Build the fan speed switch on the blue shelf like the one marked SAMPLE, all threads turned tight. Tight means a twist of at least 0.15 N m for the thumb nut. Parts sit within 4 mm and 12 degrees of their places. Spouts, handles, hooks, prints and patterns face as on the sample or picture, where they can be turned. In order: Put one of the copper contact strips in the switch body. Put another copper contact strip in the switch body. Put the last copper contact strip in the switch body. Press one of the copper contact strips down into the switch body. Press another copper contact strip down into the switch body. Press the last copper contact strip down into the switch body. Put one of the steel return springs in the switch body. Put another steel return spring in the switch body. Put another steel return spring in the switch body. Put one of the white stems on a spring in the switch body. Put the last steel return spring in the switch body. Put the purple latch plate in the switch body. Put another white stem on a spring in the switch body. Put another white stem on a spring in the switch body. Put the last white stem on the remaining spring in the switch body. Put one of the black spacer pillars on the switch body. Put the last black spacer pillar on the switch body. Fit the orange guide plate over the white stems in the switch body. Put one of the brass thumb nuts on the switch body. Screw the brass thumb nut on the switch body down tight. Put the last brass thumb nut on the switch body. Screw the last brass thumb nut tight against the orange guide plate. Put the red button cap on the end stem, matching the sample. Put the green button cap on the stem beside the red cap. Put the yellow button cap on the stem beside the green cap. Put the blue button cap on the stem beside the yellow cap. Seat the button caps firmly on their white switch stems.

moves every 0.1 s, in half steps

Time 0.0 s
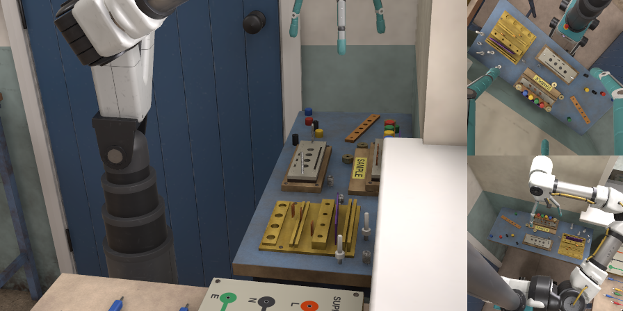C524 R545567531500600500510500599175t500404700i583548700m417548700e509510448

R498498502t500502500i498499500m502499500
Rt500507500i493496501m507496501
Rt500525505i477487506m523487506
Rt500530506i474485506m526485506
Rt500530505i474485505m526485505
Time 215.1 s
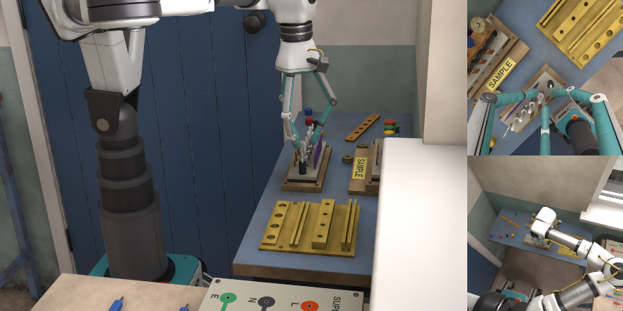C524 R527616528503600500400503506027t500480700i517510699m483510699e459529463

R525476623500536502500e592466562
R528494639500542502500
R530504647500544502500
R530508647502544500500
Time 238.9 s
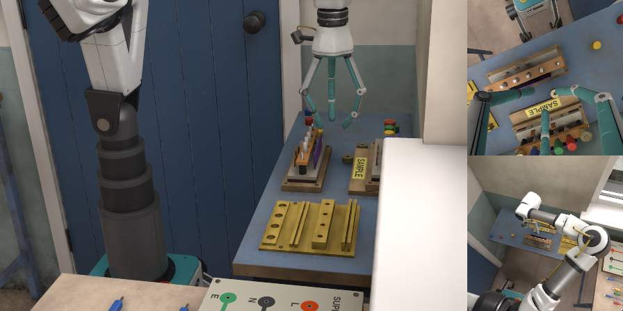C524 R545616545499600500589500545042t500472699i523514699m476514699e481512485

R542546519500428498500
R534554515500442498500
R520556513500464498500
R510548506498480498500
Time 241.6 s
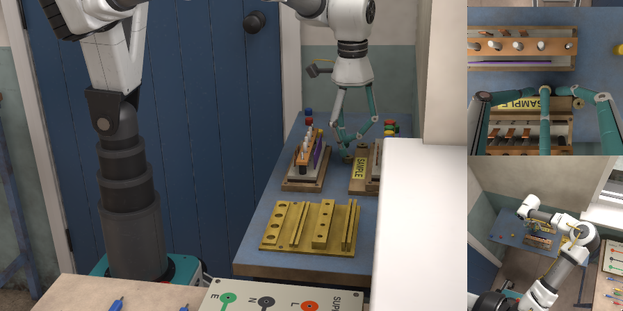C524 R554633546500600500570500571037t500473699i523514699m518489679e490524490

R500528502e508514504
R500518502
hold
hold
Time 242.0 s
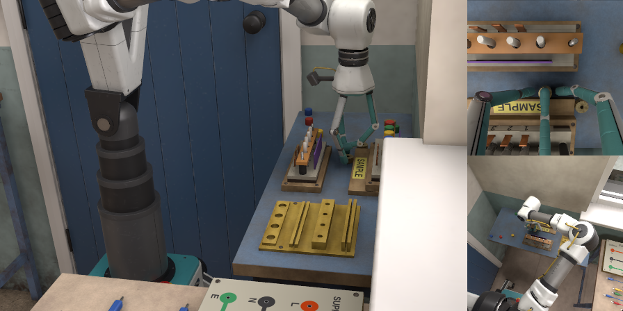C524 R555636546500600500570500571037t500473699i523514699m518489679e491525490

hold
hold
hold
Rt500502501i497498501
hold
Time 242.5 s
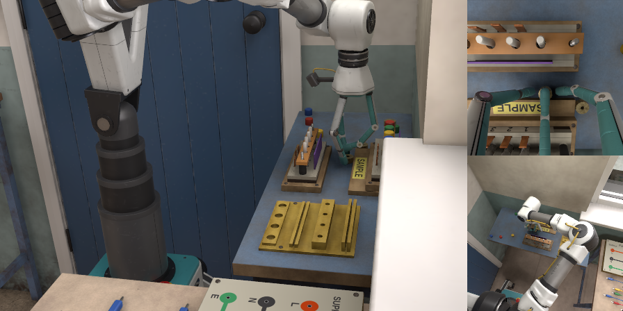C524 R555637546500600500570500571037t500473699i523514699m518489679e491526490

Rt500503500
Rt500504500i496497500
Rt500504500i496497499
Rt500504500i495497499
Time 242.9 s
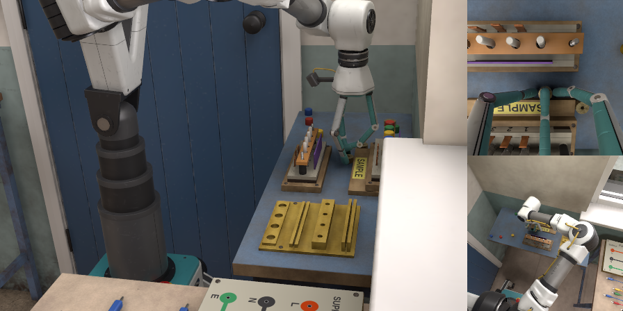C524 R555637546500600500570500571031t500478700i519511700m518489679e491526490

Rt500504500
hold
Rt500505499i497498499
Rt500506498i496497499
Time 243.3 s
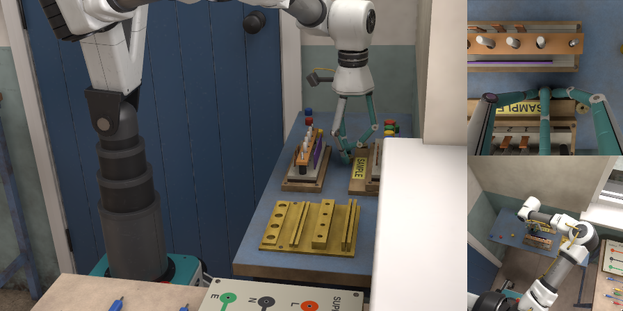C524 R554637546500600500570500571027t500480700i517510700m518489679e491526490

Rt500506498
Ri497496499
Ri497495499
Rt500504499i497494499
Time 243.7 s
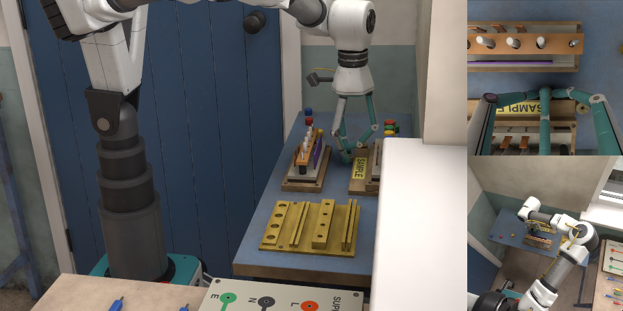C524 R554637546500600500570500571026t500482699i516510700m518489679e491526490

R500496502
R500482502
R496464500500496500500
R486438494500482500500
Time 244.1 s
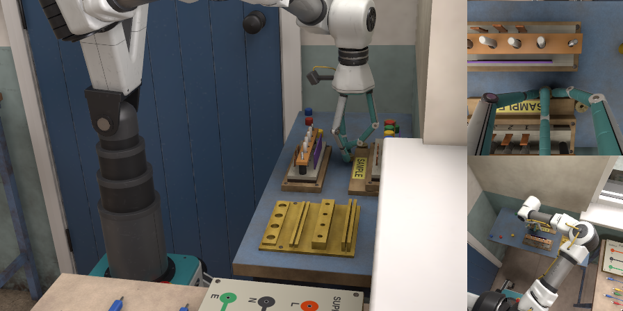C524 R555635545500600500570500571026t500482699i517510700m518489679e491525490

R472422483500464500500
R461422473500442500500e451470459
R449432465500426500500e445478453
R445446461500416500500e443486450
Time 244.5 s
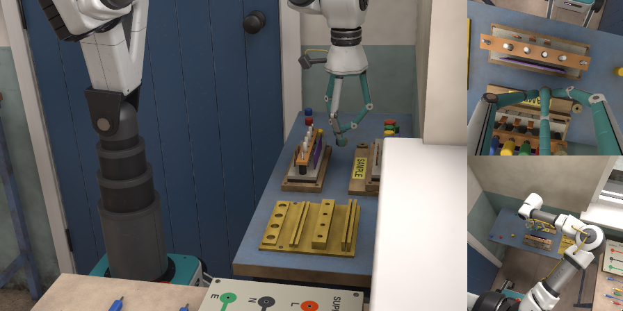C524 R551625542500600500554500584026t500482699i517510700m518489679e484520484

R443456460500412500500e441490450
R443462460500410500500
R443464460498410502500
R445466461498410502500
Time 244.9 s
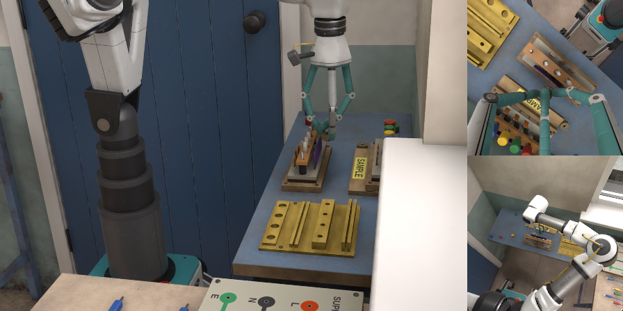C524 R541617535501600501503499600026t500482699i517510700m518489679e474518476

R445466461498410502500
R443466460500410500500e433506454
R443470460500412500500e433504458
R447484463500420500500
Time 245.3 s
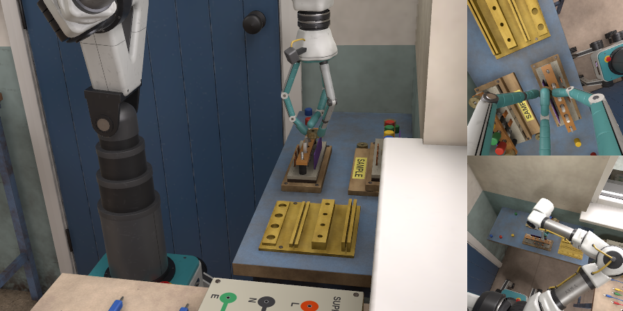C524 R532612528500600500456500590026t500482699i517510700m518489679e464519469

R453504469498432500500
R469522479498452502500
R480532489498472502500
R490526498
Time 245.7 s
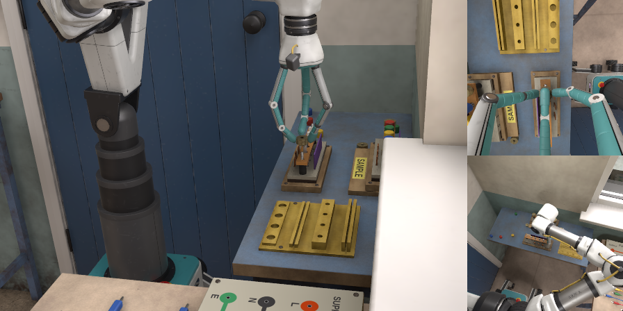C524 R526614524500600500430500572026t500482699i517510700m518489679e459522465

hold
hold
hold
hold
R502498502
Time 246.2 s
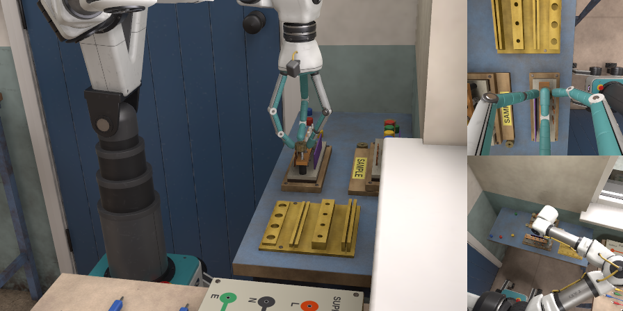C524 R526617524499600500429500570026t500482699i517510700m518489679e459523465

R504498502500500502500
R506500502
R504502502
R500502502
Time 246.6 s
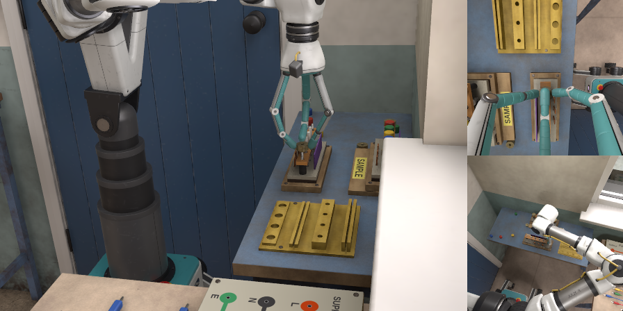C524 R526617524499600500429499570026t500482699i517510700m518489679e460523465

R498502502
hold
R498500500
hold
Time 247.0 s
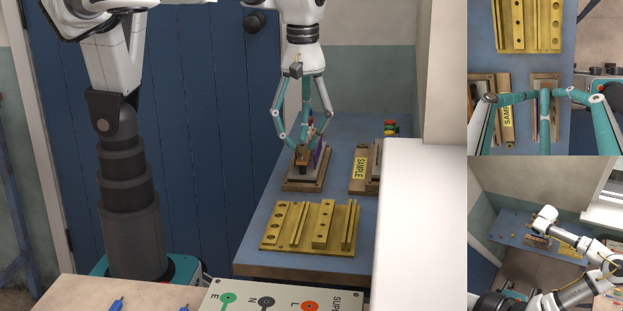C524 R526618523498600500429499570026t500482699i517510700m518489679e460524465

R500498502
hold
R500498506
hold
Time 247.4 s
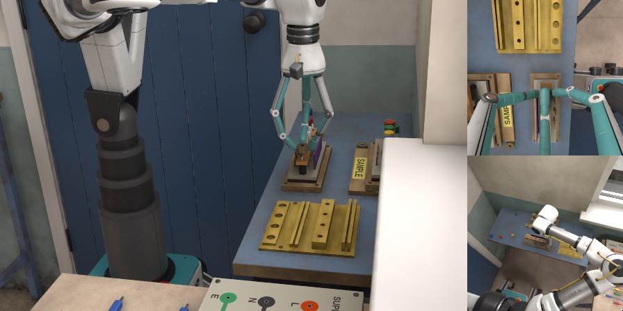C524 R527618523498600500429499570026t500482699i517510700m518489679e460524465

hold
R496498502
hold
hold
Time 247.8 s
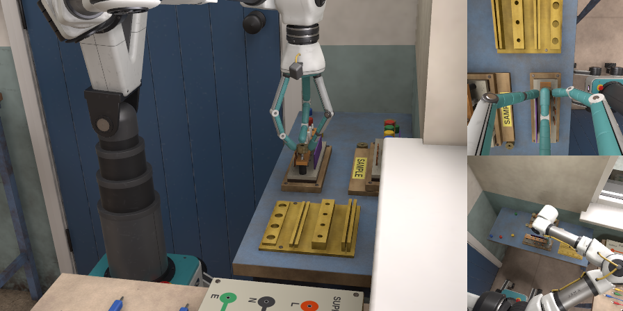C524 R526618523498600500429499570026t500482699i517510700m518489679e460524465

R500500502
R500502502
R500506502
hold
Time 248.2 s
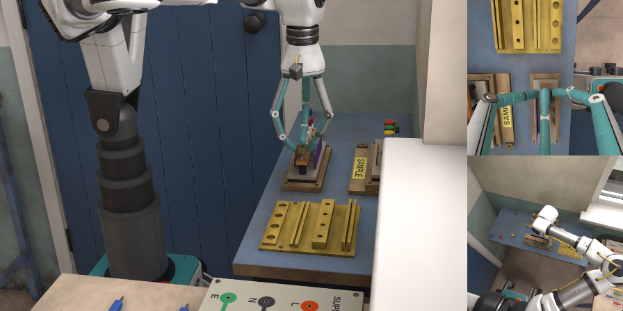C524 R526618523498600500429499570026t500482699i517510700m518489679e460524465

hold
hold
hold
R500504504
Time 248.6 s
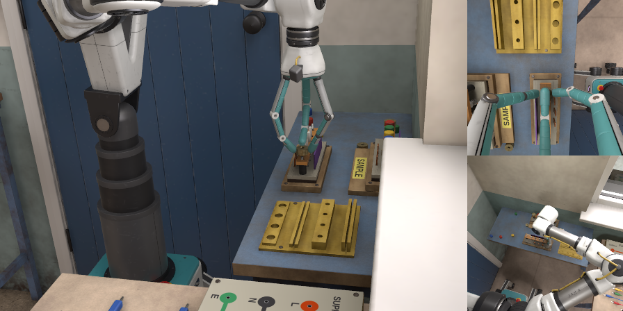C524 R526619523498600500429499570026t500482699i517510700m518489679e460524465

R500508504
hold
R498504502
hold
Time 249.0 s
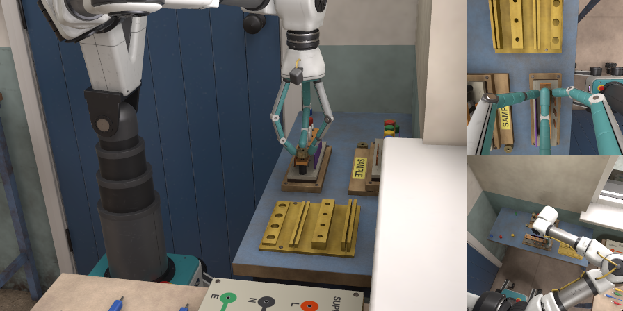C524 R526620524498600500429499570026t500483699i518510700m518489679e461525465

hold
hold
Rt500498499i503502500
hold
hold
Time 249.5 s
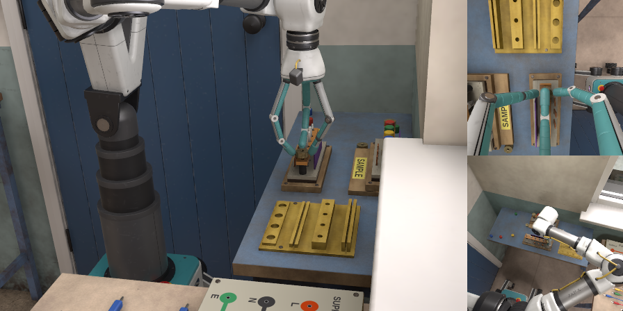C524 R526620523498600500429499570029t500481698i520512700m518489679e460525465

Rt500496500i503502500
Rt500495501
Rt500494501
Rt500496501i501500499
Ri501500499
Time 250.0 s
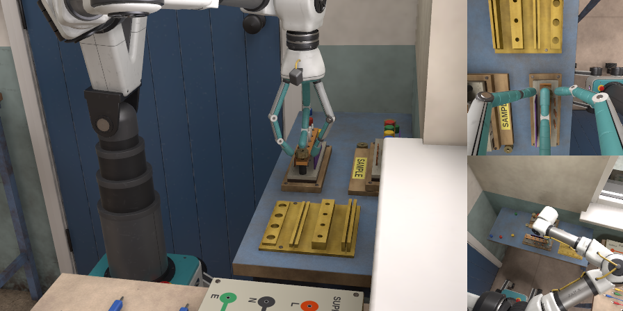C524 R526620523498600500429499570035t500475699i522513700m518489679e460525465

hold
Rt500499500
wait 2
R500488502
R498478500e490490498
R494474494500500498500e480488493
R490478490500500496500
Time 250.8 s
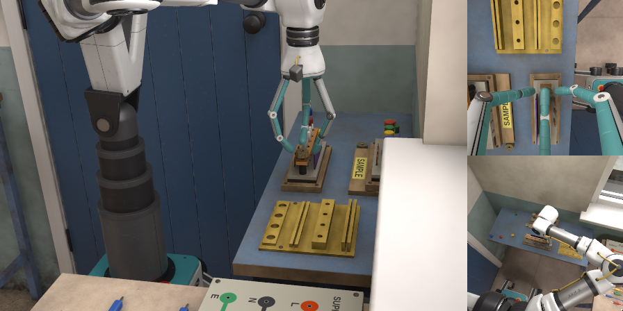C524 R527619523499600500429499570037t500473700i523513699m518489679e459524465

R490486490
hold
hold
hold
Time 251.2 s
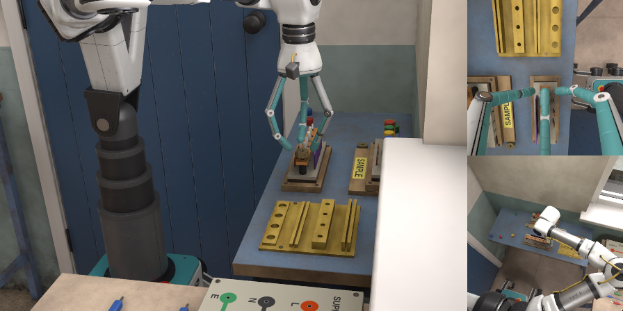C524 R526617521500600500429500570037t500473700i523513699m518489679e457523464

hold
Rt500504500i497498500m495503503
hold
Ri497498500m495503503
Rt500504500i496498500m495503503
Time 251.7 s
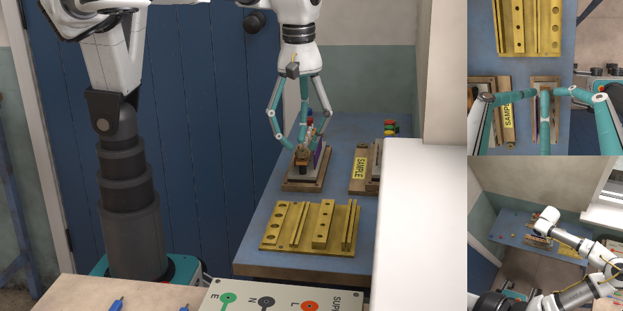C524 R525617521500600500429500570029t500477700i520512699m514492681e457523464

Rm495503503
Ri498499500m495503503
Rm495503503
Rm495503503
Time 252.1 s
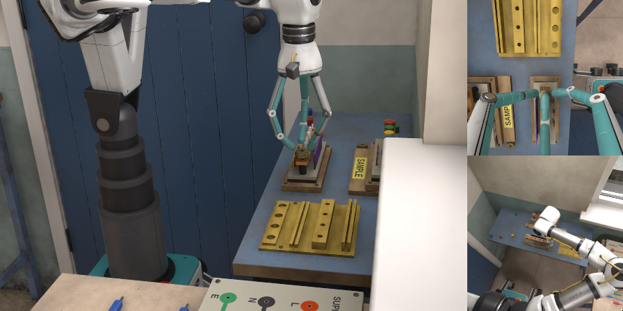C524 R525617521500600500429500570019t500480700i517510699m507495685e457523464

Rm495503503
Rm495503503
Rm495503503
Rm495503503
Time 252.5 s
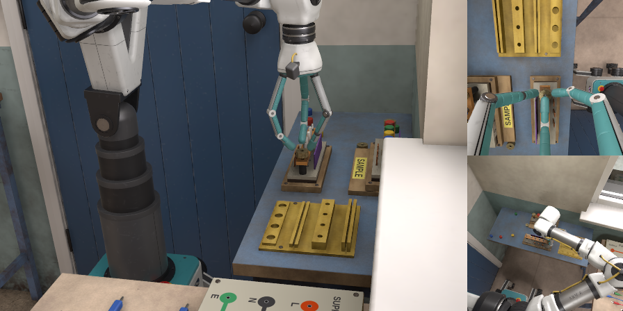C524 R525617521500600500429500570015t500480700i517510699m501499689e457523464

Rm495503503
Rm495503502
R498498502500494500500t500499500m484509509
R498498502500460500500
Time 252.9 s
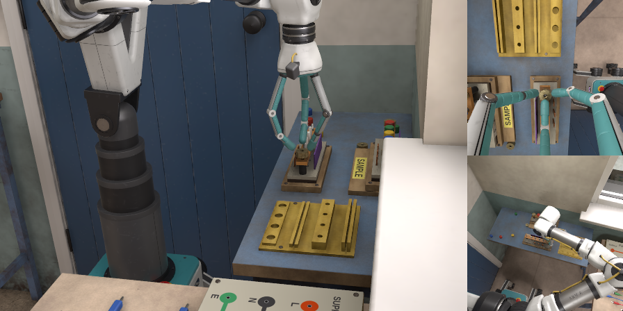C524 R525617521500600500429500570019t500480700i517510699m493504693e457523464

R498500502500422500500
R500500502500394500500e498512496
R500500502498380500500
R498500502498374500500
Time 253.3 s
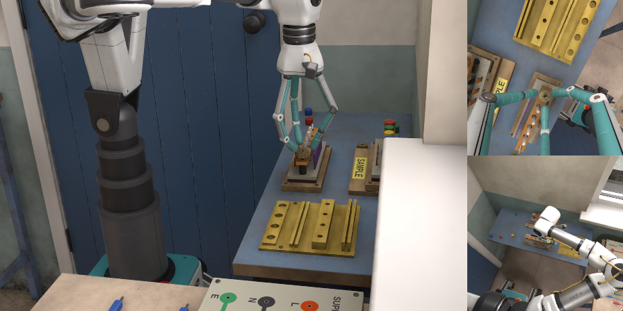C524 R526617521500600500404500529028t500479700i517510699m482510699e457525464

R498500504498372500500e498510496
R498500502500370500500
R500500502500376500500e496508496
R500506502500410500500
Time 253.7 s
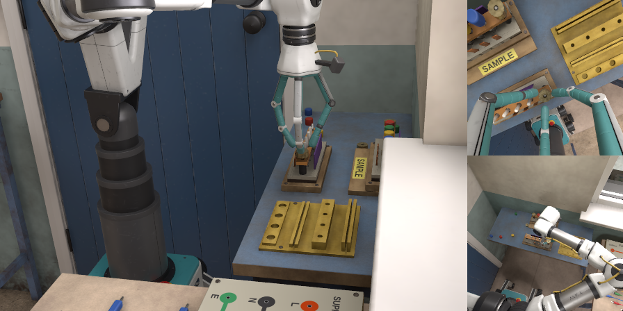C524 R525617521500600500408500461028t500479700i517510699m482510699e457526463

R498512502500448500500
R498514504
R498514504
hold
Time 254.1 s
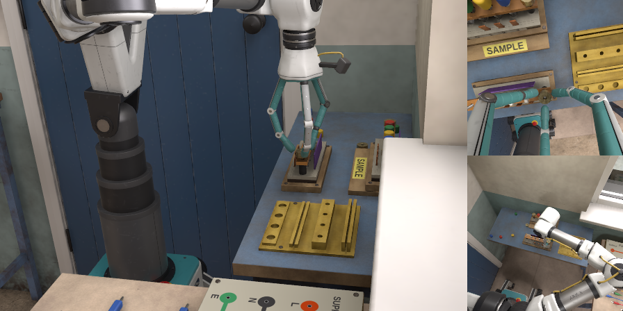C524 R525620521500600500419500441028t500479700i517510699m482510699e457528463

hold
hold
hold
Rt500503500i498499500m502499500
Rt500505500i496498500m504498500
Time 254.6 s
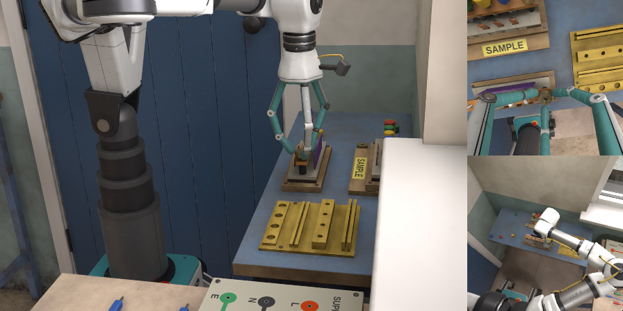C524 R525620522500600500419500441027t500480700i517510699m482510699e458528463

Rt500505500m504498500
Rt500505500i496498500m504498500
Rt500503499i497498499m503498499
Rt500509497i489494496m511494496
Rt500514494i482489492m519489492
Rt500516494i479488491m521488491
R498498502500508498500
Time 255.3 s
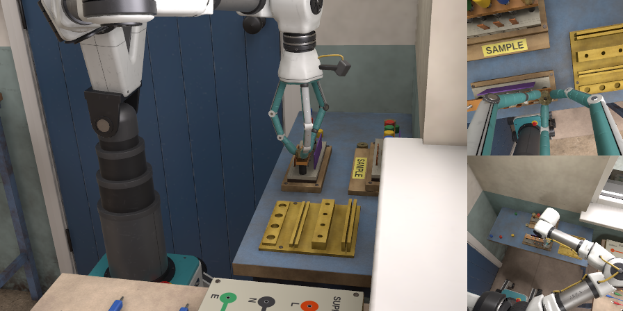C524 R525621522500600500419500441018t500485699i513508699m486507699e458528463

R498496502500544498500m521490492
R498496502500586500500e494494498
R498496502500620500500
R500496502500638500500
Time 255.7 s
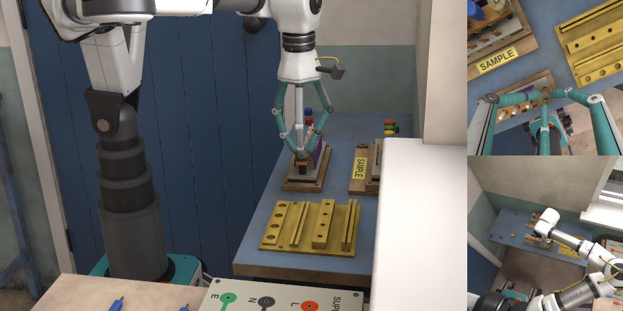C524 R525621522500600500404500473018t500485699i513508699m487507699e457527463

R498498502500644500500e500494502
R498498500500646500500
R498496502500646500500
R498496502500646500500e500494502
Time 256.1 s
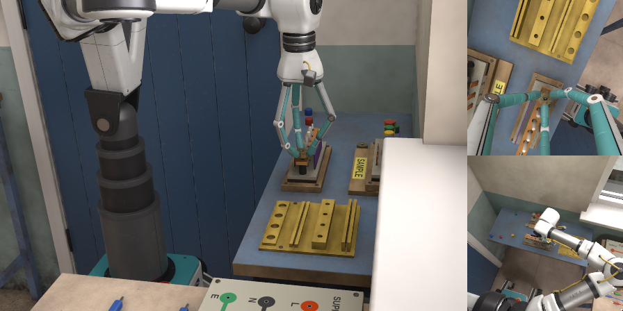C524 R526621522500600500408500540018t500485699i513508699m486507699e458527463

R498496502500646500500
R498496502500646500500e498488502
R498498502500646500500
R498498502500646500500
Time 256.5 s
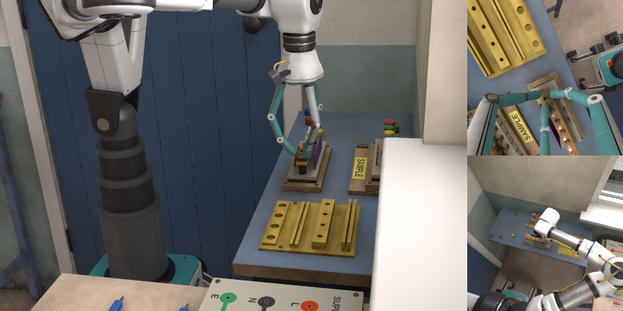C524 R526621521500600500465500594018t500485699i513508699m487507699e458525464

R498498502500646500500e496492500
R498496502500646500500
R498496504500646500500
R498496504500646500500e496490500
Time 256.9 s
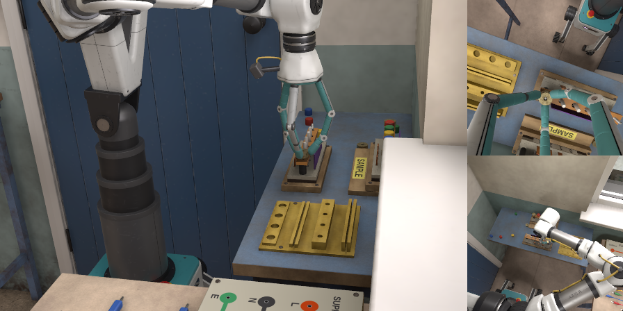C524 R525621521500600500551500586018t500486699i513508699m487507699e458524464

R498496504500646500500
R498496504500646498500
R500498504500646500500e498496500
R500498502502646500500e498494502
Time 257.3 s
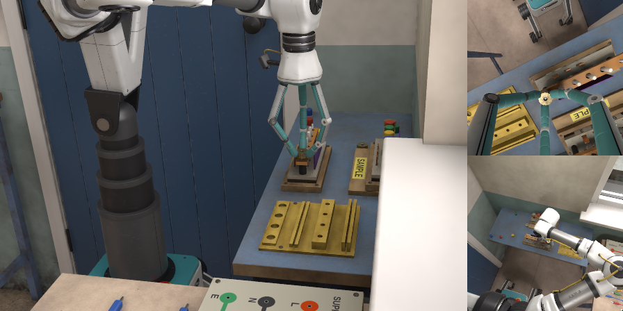C524 R525621521500600500597500523018t500485699i513508699m487507699e458523465

R500496502502646500500i480487491m521491491
R500496502500646500500e498490502
R500496504500646500500
R500496504500646500500i479489491m519490492e498490502
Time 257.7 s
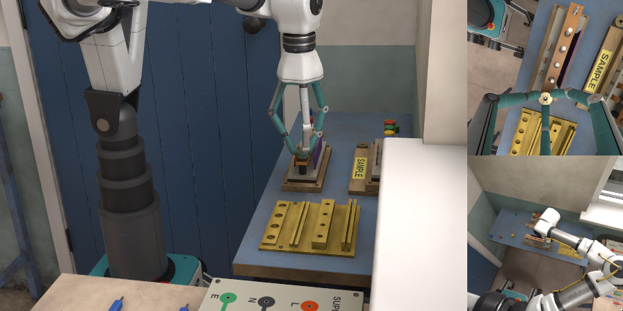C524 R525621521500600500590500456018t500485699i514507699m488508699e458521465

R500498504500646498500
R500496502500638500500e498488504
R500496502500602500500
hold
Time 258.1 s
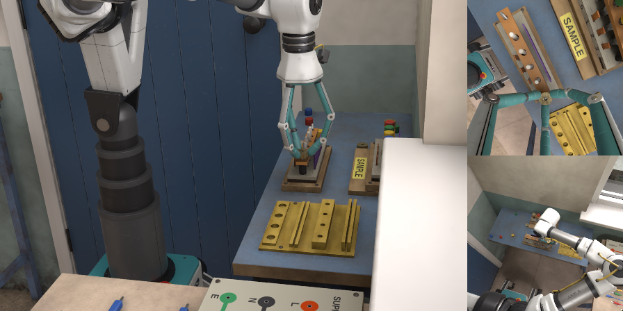C524 R525621522500600500533500406018t500485699i514507699m487508699e458519466

hold
hold
hold
hold
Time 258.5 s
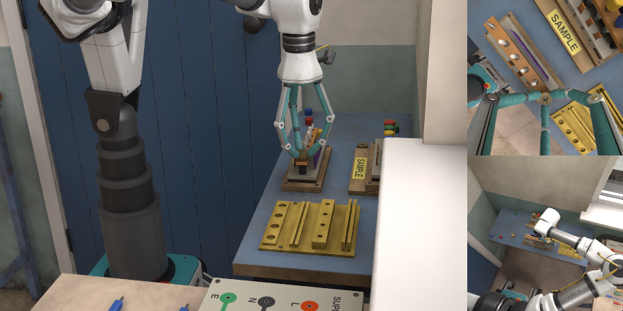C524 R525621522500600501516501401018t500485699i514507699m487508699e458519466

Rt500511497i483492494m515492495
Rt500504499i494497498m505497498
Rt500499500i501500500m499500500
Rt500499500i501500500m499501500
Rt500499500i502501500m499501500
